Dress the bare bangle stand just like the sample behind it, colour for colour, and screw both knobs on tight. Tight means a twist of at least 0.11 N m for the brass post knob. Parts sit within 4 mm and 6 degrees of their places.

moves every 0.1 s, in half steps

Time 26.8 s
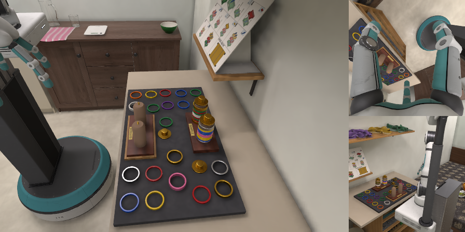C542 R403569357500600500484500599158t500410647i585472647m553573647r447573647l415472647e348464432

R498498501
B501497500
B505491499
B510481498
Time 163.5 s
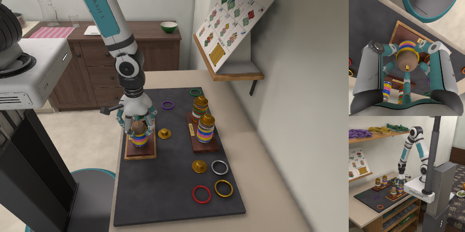C542 R472628376500600500535500594065t500459647i539487647m524533647r476533647l462488646e431473378

R522442490500504500500
R548434482500508500500l499500500
R572448474500512500500
R587470469500516500500
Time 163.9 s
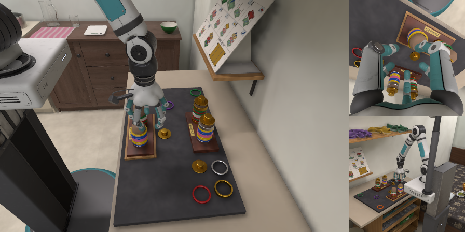C542 R484616372500600500542500591066t500459647i539487647m524533647r476533647l461488646e425469377

R597486465500518500500
R598496464500518500500
R597504465500518500500
R595512466500518500500
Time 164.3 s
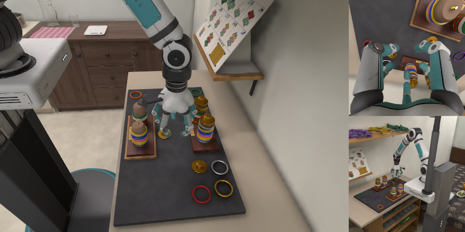C542 R506616364499600500554500584066t500459647i539487647m524533647r476533647l461488646e436477374

R592518465499520498500
R591524467501520497500
R589532468501518497500
R587540469499518498500
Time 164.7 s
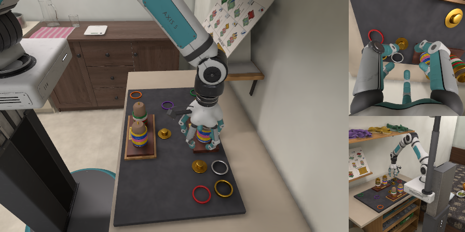C542 R527622357499600500566500575066t500459647i539487647m524533647r476533647l461488646e450490370

R584550471499518498500
R575558472499516498500
R558566479499516498500
R541566485501514497500
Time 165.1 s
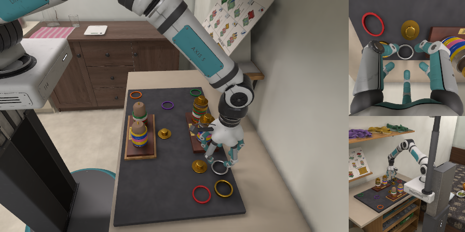C542 R542636352499600500575501566066t500459647i539487647m524533647r476533647l461488646e462510367

R523552492
R509534496
R502518499499500498500
R497512499
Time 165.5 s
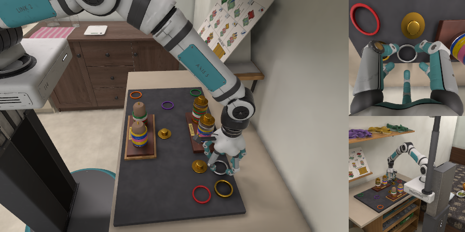C542 R545643351500600500577500564066t500459647i539487647m524533647r476533647l461488646e465518366

R498504501
hold
hold
hold
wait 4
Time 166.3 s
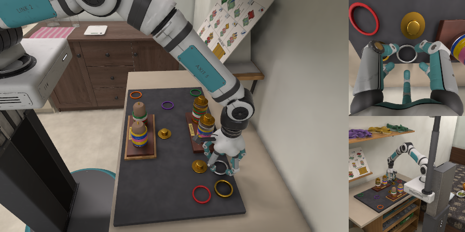C542 R545644351500600500576500564066t500459647i539487647m524533647r476533647l461488646e465519366

R498510501
R497522502t500503500i498501500m499498500r501498500l501500500
R496526501t500502499i497501499
R497524499t500505498i493502498m496494498r504494498l506502498
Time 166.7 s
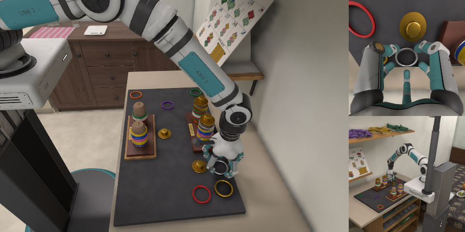C542 R545649351500600500576500564062t500461646i537488646m523532646r477532647l462488646e466522366

R499522498t500501500i498500500m499499500r501499500l502500500
R497518499t500503499i497501499m498497499r502497499l503501499
R497510499t500503499i497501499m498497499r502497499l503501499
Rt500499501i501500501m501501501r499501501l500500501
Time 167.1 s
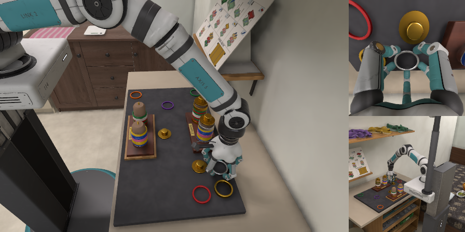C542 R545652351500600500576500564058t500463646i535489646m521529646r478530646l465489646e467525365

hold
Rt500499501i500500501m500500501r500500501
Rt500504498i494502498m496495498r504494498l505502498
Rt500505498i493502498m496494498l506502498
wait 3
R500496500r504496499
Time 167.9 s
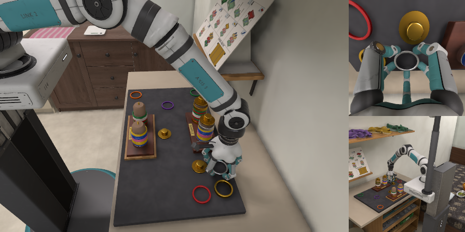C542 R545652351500600500576500564055t500464646i533489646m520528646r479529646l466489646e467525365

R500492500
R497484499
R496474501
R494458502
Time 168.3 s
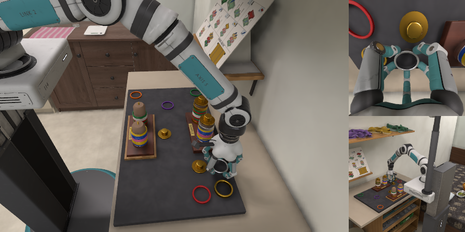C542 R545649351500600500576500564055t500464646i534489646m521528646r479529647l466489646e466522366

R488442503
R471424510
R451414516
R433418522
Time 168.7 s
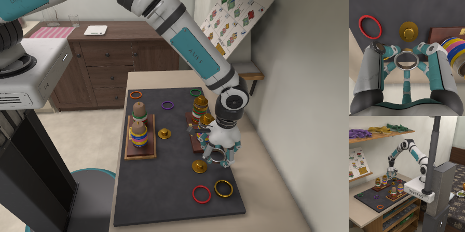C542 R539634353501600500576500564055t500464646i534489646m521528646r479529647l466489646e460506367

R421430526
R413442528501502502500
R410450531
R406458531
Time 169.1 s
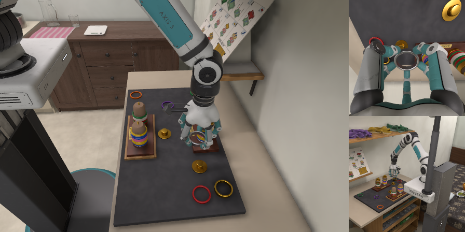C542 R520621360501600500577500564055t500464646i534489646m521528646r479529647l466489646e447487371

R402464533
R401472534
R399480533
R399488533
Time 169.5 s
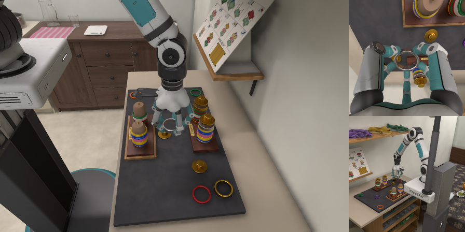C542 R498615367501600500577500564055t500464646i534489646m521528646r479529647l466489646e433474375

R399494533
R404502532
R413508528
R438510519
